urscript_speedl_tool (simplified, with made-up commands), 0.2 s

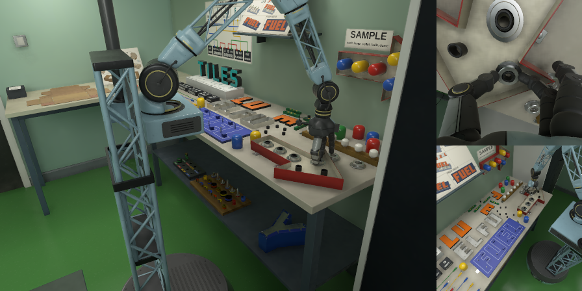R 388 578 1114, 0 100 -1, 53 1 85, 38, tips 0 -33 175, 30 95 176, 0 29 178, -30 95 177. Camera 630, -2 42 91, 100 4 0

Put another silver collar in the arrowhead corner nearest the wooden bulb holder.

speedl(in_tool([0.000, 0.000, 0.000, 0.00, 0.00, 0.00]), a=5)
rq_move(194)
set_thumb([0.000, -0.038, 0.009])
set_index([0.000, 0.000, 0.000])
set_middle([0.000, 0.058, 0.017])
set_ring([0.000, 0.000, 0.000])
